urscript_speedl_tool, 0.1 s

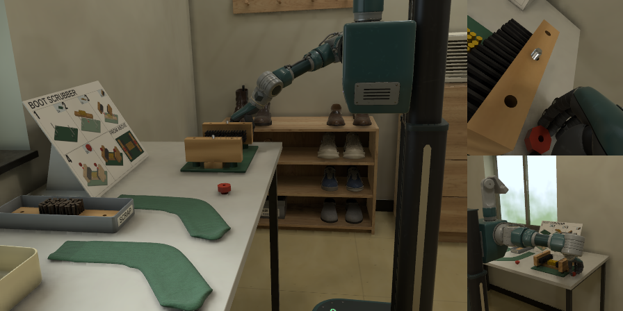R 12 392 1577, 0 100 -1, -97 0 26, 30, tips 15 22 124, 21 69 126, 4 65 126, -12 65 122, -28 67 109. Base. Camera 1176, -1 27 96, 100 5 0

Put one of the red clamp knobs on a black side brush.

speedl(in_tool([0.000, 0.000, 0.000, 0.00, 0.00, 0.00]), a=5)
rq_move(219)
set_thumb([-0.002, 0.062, -0.004])
set_index([0.001, -0.048, -0.008])
set_middle([0.000, 0.040, -0.008])
set_ring([0.000, -0.016, 0.000])
set_little([0.000, 0.000, 0.000])
set_base([0.000, 0.000, 0.00])
